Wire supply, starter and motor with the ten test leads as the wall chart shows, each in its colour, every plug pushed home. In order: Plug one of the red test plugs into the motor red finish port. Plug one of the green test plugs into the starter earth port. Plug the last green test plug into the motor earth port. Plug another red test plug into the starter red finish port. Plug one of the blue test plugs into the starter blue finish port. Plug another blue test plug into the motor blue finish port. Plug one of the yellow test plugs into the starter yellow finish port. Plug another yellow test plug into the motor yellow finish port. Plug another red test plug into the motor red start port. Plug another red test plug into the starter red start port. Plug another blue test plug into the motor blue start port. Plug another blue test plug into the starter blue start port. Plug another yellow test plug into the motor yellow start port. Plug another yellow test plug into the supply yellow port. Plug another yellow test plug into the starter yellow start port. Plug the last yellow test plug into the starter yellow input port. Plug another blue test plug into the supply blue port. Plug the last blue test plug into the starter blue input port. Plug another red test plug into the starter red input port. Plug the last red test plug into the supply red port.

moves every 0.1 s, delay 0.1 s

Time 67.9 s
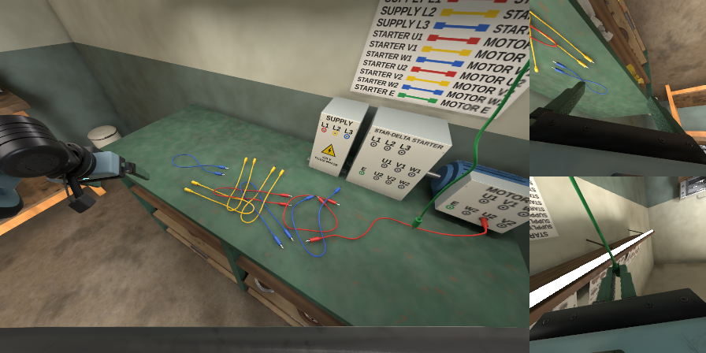C546 R560461313450509586414500450010e613527284 L406590332489586549402500479110e362561249 E500546

hold
B499499497
B498495485
B495489468
B492484452
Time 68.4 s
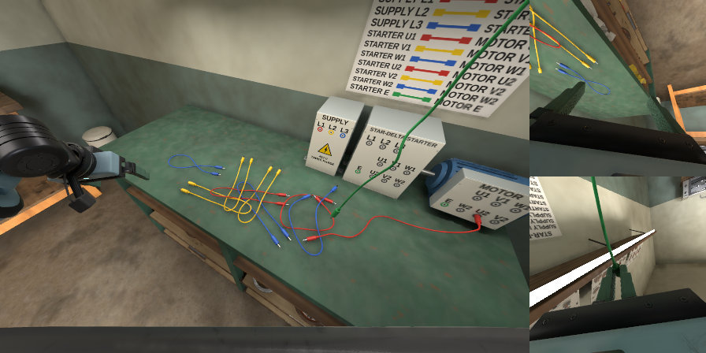C546 R560461313450509586413500450010e614527284 L406591332490587549402500479110e363561248 E500546

R505500498 B490480442
B489480439
B490481443
B492485454
B495490470
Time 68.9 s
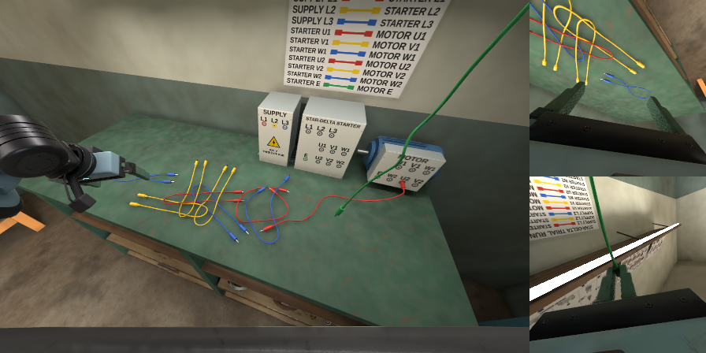C546 R560461313450509586414500450010e613527284 L405590332489586549402499479110e361561249 E500546

B498496488
hold
hold
hold
hold
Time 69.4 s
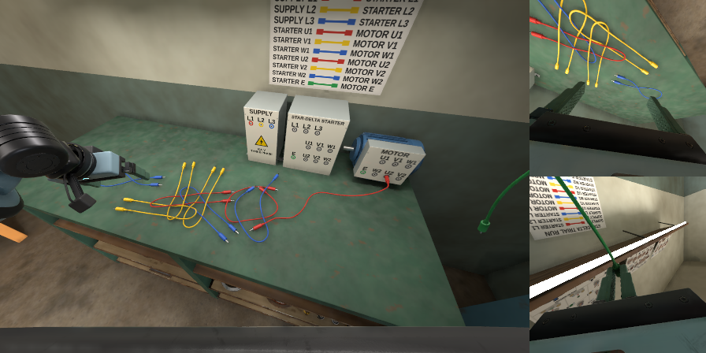C546 R560461313450509586413500450010e614527284 L406590332489587549402500479110e362561249 E500546

hold
hold
hold
hold
R500502500
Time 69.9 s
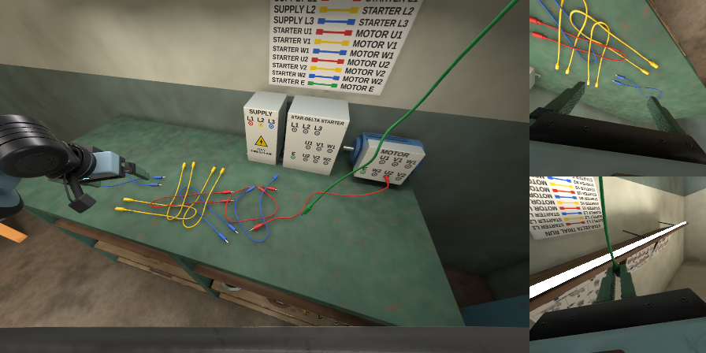C546 R560461313450509586413500450010e614527284 L406590332489586549402500479110e362561249 E500546

R500504500
R500508500
R499513500
R499521501499500500500
R499528501498500499500
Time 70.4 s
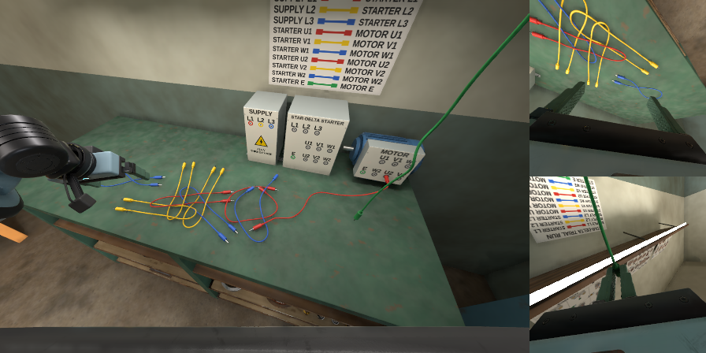C546 R560466313450509586413500450010e615530284 L406590332489586549402500479110e362561249 E500546

R499536500497500498500
R499542500497500498500
R499547503496501497500
R497549507495502497500
R493547516493504497500
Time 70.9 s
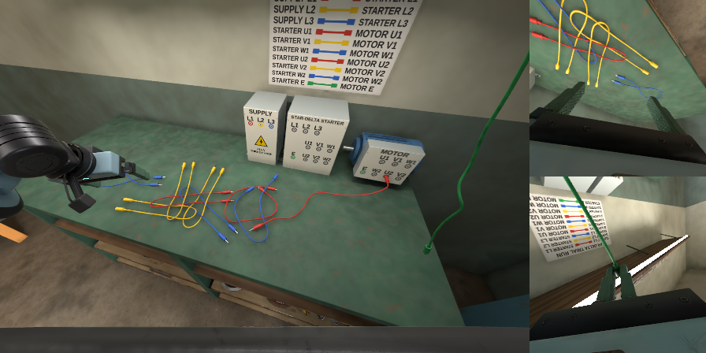C546 R559488314451515586413500451010e620546282 L406590332489586549402500479110e362561249 E500546

R490544525492506496500
R487539533491508495500e489512508
R485535538490510496500
R484532541490511496500
R484532541490511496500
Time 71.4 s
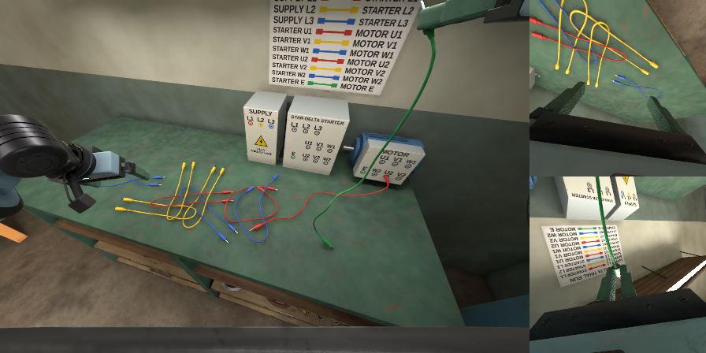C546 R553510330465532588407500464010e617556284 L406590331489587549402500479110e362561249 E500546

R484534539489511497500
R484537538489512497500
R484540535489512498500
R483544531489511498500
R483549525489510498500
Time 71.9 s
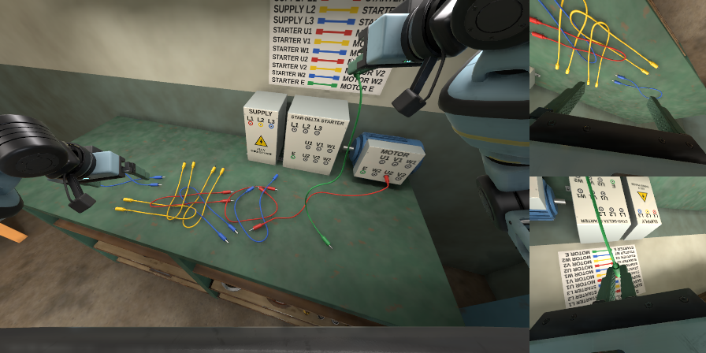C546 R543530350486552585401500484010e605558291 L406590331489587549402500479110e362561249 E500546

R483553519489510499500
R484556513489510500500
R484557508489509500500
R484559506489508500500e483521500
R485558506490508500500e483520499
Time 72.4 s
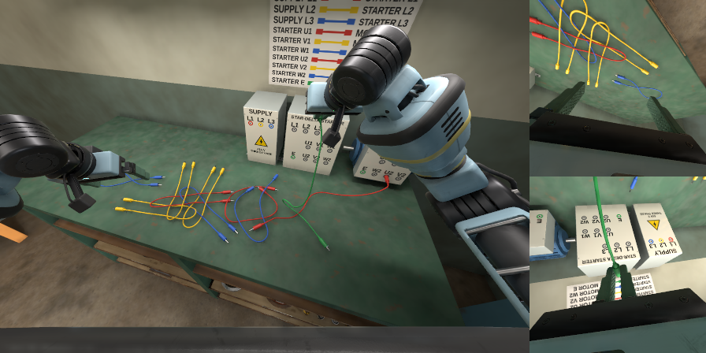C546 R534560359501568573400500502010e593567295 L406590331489587549402500479110e362561249 E500546

R485558506490509501500e482521499
R484558505490508501500e480521499
R485555505490508501500e480519498
R487553506491508502500
R489550509492506502500
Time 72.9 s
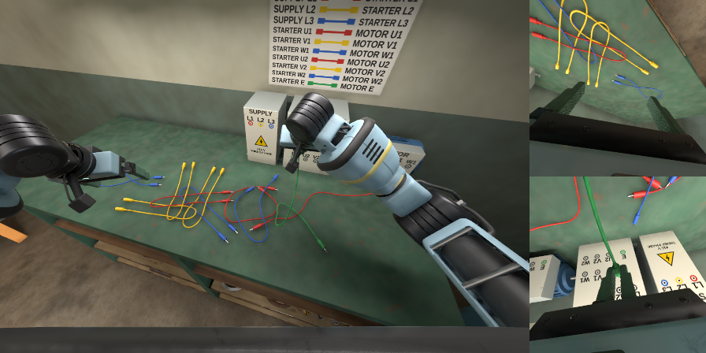C546 R526591362511581558402500518010e583578294 L406590331489586549402500479110e362561249 E500546

R491548512493505502500
R496540518495504501500
R501534523497503501500
R505525525
R506518524500500501500
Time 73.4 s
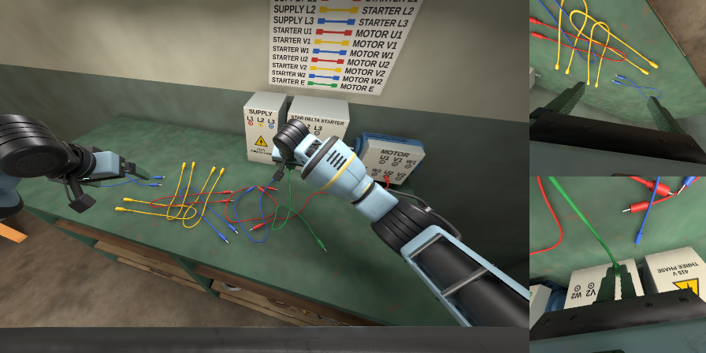C546 R524615373513587548403500526010e572584293 L406590331489586549402500479110e362561249 E500546

R505511518
R503506511
hold
R500499502
R500499501
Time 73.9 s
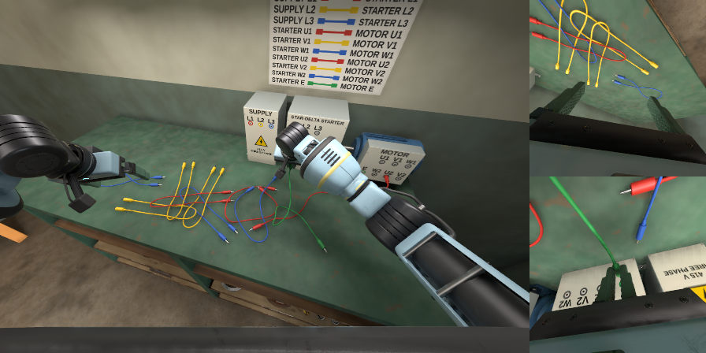C546 R525618378513587548403500525010e570583294 L406590332489586549402500479110e362561249 E500546

hold
hold
hold
hold
hold
R501498505
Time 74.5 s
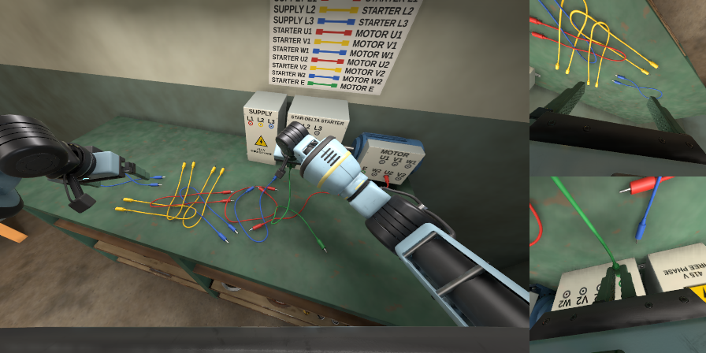C546 R525618378513587548403500525010e570583294 L406590332489586549402500479110e362561249 E500546

R502497509
R501497509
R501498508
R502499508
R502500508
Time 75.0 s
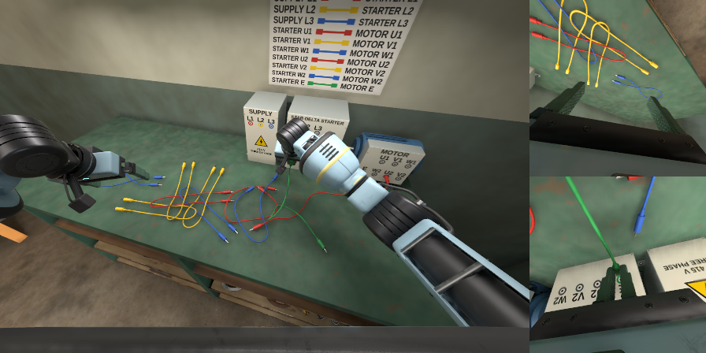C546 R526617382513587548403500525010e568581295 L406590331489586549402500479110e362561249 E500546

R502500509
R503499510
R503499511
R503500511
R503500510
